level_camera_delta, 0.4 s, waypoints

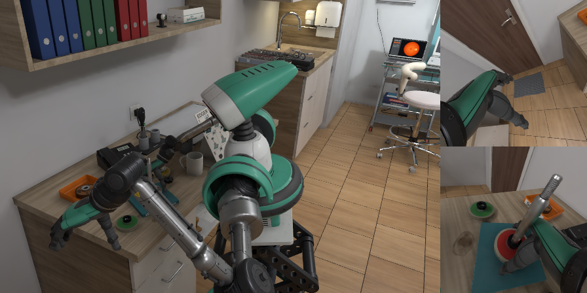R -266 863 1249, 6 94 -34, -98 -1 -20, 96, tips 15 -12 123, 23 101 126, 6 106 126, -10 40 66, -21 39 59. L -264 541 587, 0 100 0, 99 0 -15, 96, tips 15 12 123, 21 -106 124, 4 -106 125, -13 -107 122, -28 -104 102. Base. Camera 914, 1 46 89, 100 -3 0

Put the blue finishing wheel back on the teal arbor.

R498482503500501500500t500500500i500504498m500500500r500500500l500500500 L500500500
